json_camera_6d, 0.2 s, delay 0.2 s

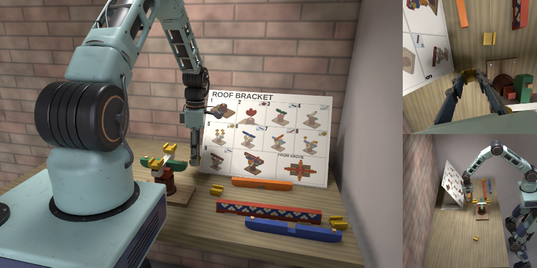R -21 82 1031, -1 94 34, -10 34 -94, 35. Base. Camera 524, 0 -94 -35
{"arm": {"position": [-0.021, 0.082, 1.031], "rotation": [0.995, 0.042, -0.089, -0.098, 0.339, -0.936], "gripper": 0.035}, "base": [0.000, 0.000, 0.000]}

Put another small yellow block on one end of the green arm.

{"arm": {"position": [-0.028, -0.001, 0.996], "rotation": [0.988, 0.059, -0.140, -0.152, 0.334, -0.930], "gripper": 0.028}, "base": [0.000, 0.000, 0.000]}
